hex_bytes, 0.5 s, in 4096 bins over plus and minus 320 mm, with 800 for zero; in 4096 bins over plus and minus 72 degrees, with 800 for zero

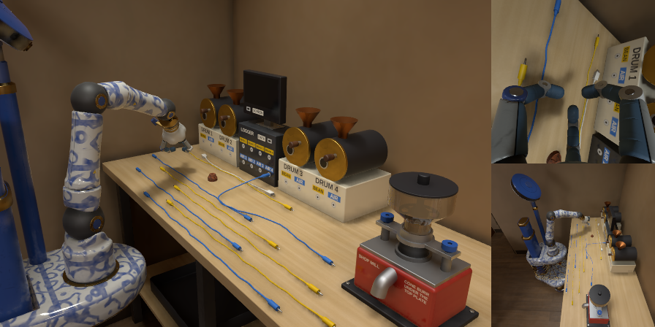R -261 511 1599, 6 75 66, 89 -34 30, 30, tips 0 -23 132, 20 11 133, -20 11 133. Base. Camera 599, 0 34 94, 100 1 0

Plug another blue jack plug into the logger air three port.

9DF6B996B9E18C8586CA3800800800800800800800800800800800800
